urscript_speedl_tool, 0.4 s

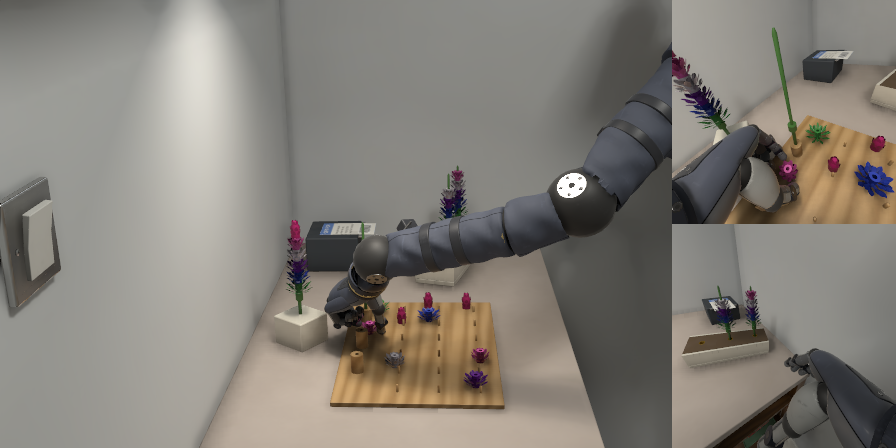R 441 548 1706, -45 86 -22, -49 -3 87, 96, tips 15 -12 123, 21 106 124, 4 106 125, -13 107 122, -28 104 102. L 27 625 1390, 28 91 32, 75 0 -67, 21, tips 15 -22 124, 15 -72 125, 7 -43 74, -10 -40 66, -21 -39 60. Camera 652, -1 30 95, 100 5 0

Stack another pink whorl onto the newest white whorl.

speedl(in_tool([0.000, 0.000, 0.000, 0.00, 0.00, 0.00]), a=5) # right
rq_move(0) # right
set_thumb([0.000, 0.000, 0.000]) # right
set_index([0.000, 0.000, 0.000]) # right
set_middle([0.000, 0.000, 0.000]) # right
set_ring([0.000, 0.000, 0.000]) # right
set_little([0.000, 0.000, 0.000]) # right
speedl(in_tool([0.000, 0.000, 0.000, 0.00, 0.00, 0.00]), a=5) # left
rq_move(222) # left
set_thumb([-0.003, -0.015, 0.000]) # left
set_index([0.000, 0.017, 0.000]) # left
set_middle([0.000, 0.000, 0.000]) # left
set_ring([0.000, 0.000, 0.000]) # left
set_little([0.000, 0.000, 0.000]) # left
